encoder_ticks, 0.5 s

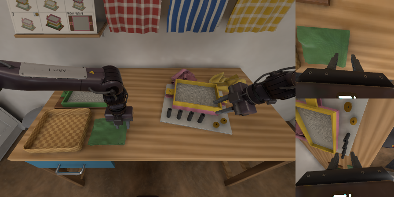R joints 100 84 -95 113 -65 15 29, 480 -299 170, 31 42 -85, -94 0 -34, 36. L joints 105 29 -118 104 -67 8 -16, 459 117 55, 0 0 -100, 1 -100 0, 40. Torso joints 685. Base. Head 0 47. Camera 135 -2 596, 68 0 -73, 0 -100 0
3186,3006,968,3338,1313,2219,2379,36,3244,2379,703,3226,1287,2140,1861,40,685,0,0,2048,2048,2582

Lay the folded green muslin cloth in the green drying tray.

3186,3005,968,3338,1313,2219,2379,36,3214,2355,688,3202,1297,2116,1857,40,685,0,0,2048,2048,2583
